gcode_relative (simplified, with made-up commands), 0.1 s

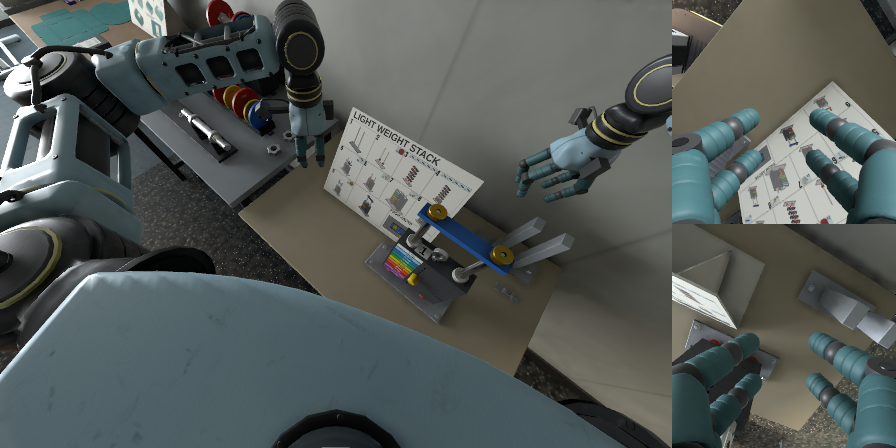R 520 -278 325, 0 1 -100, 11 -99 -1, 36, tips 19 -26 131, 19 26 131, -19 26 131, -19 -26 131. L 443 200 328, 0 1 -100, 91 41 0, 37, tips 19 27 131, 19 -26 131, -19 -27 131, -19 26 131. Base. Camera 114 21 714, 42 15 -90, 34 -94 0

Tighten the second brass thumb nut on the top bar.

T1 G91 G1 X0.0 Y0.0 Z0.0 A0.0 B0.0 C0.0 S36.4
T2 G91 G1 X0.0 Y0.0 Z0.0 A0.0 B0.0 C0.0 S36.5
